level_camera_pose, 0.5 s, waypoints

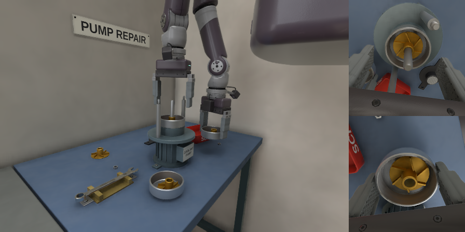R 144 194 611, -1 100 0, 61 0 -79, 82. L -2 82 543, 1 100 -1, -93 1 36, 94. Base. Camera 276, 1 23 97, 100 -3 0
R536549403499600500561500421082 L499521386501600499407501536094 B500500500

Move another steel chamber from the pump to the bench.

R536562403499600500561501421069 L499526386500600500407500537094
